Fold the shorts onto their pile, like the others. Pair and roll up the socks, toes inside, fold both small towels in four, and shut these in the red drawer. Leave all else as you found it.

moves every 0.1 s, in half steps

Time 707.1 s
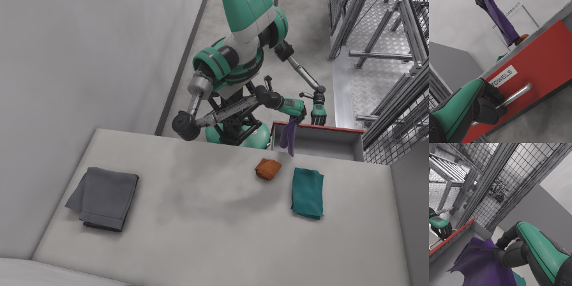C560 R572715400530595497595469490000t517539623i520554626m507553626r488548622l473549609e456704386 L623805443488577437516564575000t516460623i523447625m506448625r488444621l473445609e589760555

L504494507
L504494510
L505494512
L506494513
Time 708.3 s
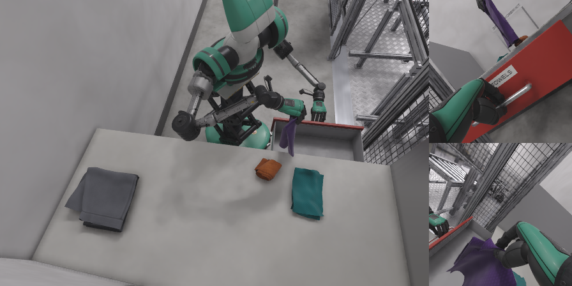C560 R572715400530595497595469490000t517539623i520554626m507553626r488548622l473549609e456704386 L625805449488577437516564575000t517460623i523447625m506448625r488444621l473445609e588759559

L505494515
L505494515
L506494513
L506494513
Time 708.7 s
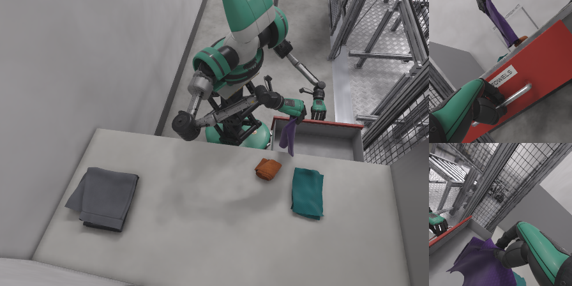C560 R572715400530595497595469490000t517539623i520554626m507553626r488548622l473549609e456704386 L625805451488577437516564575000t517460623i523447625m506448625r488444621l473445609e588759560

L506494513
L505494515
L505494515
L505494515
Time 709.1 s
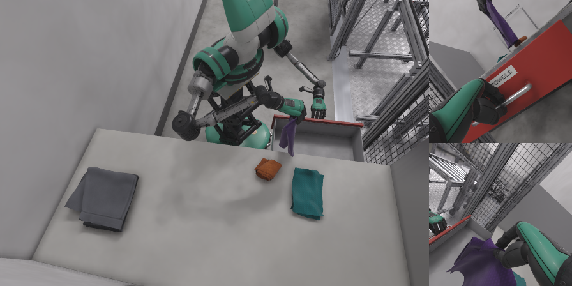C560 R572715400530595497595469490000t517539623i520554626m507553626r488548622l473549609e456704386 L625805454488577437516564575000t516460623i523447625m506448625r488444621l473445609e587758562

L506494513
L506494513
L505494515501498504500
L506494516
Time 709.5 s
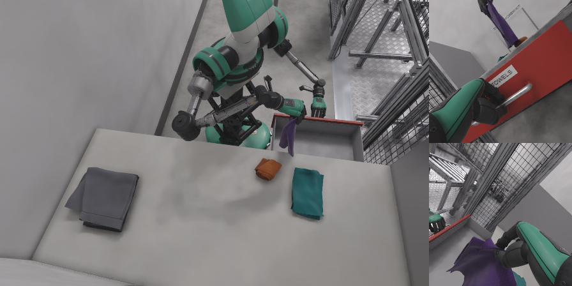C560 R572715400530595497595469490000t517539623i520554626m507553626r488548622l473549609e456704386 L626805456488577437515564575000t516460623i523447625m506448625r488444621l473445609e587758563

L506494516
L506494513
L506494513
L506494513
